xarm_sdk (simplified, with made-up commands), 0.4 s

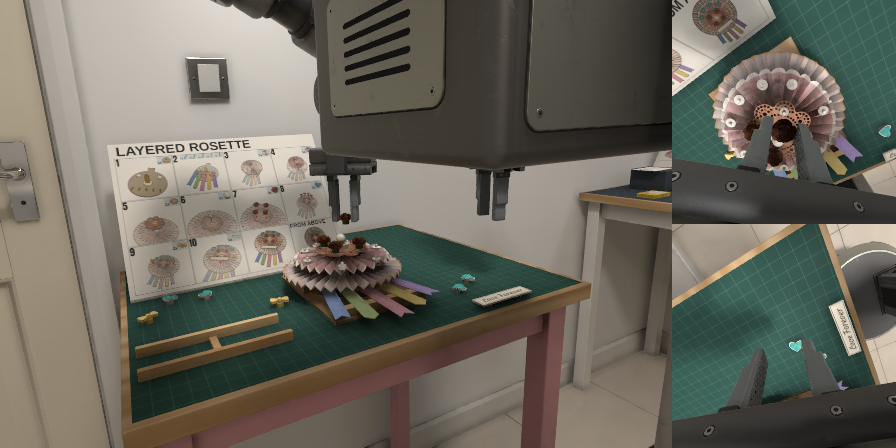R 378 -248 122, 0 0 -100, -97 23 0, 38. L 504 -26 124, -1 0 -100, -70 -72 1, 24. Base. Camera -167 301 279, 89 -41 -22, -43 -90 -5
right.set_servo_cartesian([377.9, -247.7, 122.2, -179.8, 0.1, -103.2])
right.set_gripper_position(291)
left.set_servo_cartesian([503.9, -25.9, 123.5, 179.7, 0.4, -44.1])
left.set_gripper_position(188)
base.move(0.0, 0.0, 0.0)

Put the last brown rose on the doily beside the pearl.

right.set_servo_cartesian([378.2, -246.4, 122.4, -179.8, 0.0, -103.2])
left.set_servo_cartesian([503.8, -27.0, 113.4, 179.9, 0.0, -44.6])
left.set_gripper_position(152)
base.move(0.1, 0.0, 0.0)
